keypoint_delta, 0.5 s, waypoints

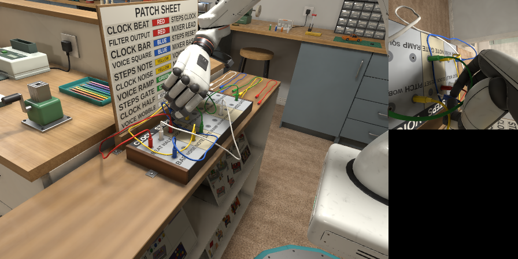R -47 341 649, -60 80 -10, 18 1 -98, 0, tips 25 53 155, 26 77 157, 9 64 90, -14 61 80, -31 59 73. Base. Camera 421, 3 51 86, 100 -6 0

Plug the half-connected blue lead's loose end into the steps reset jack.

R504518502489492497489491497t500504498i501495497m500500499r499501499l501500500
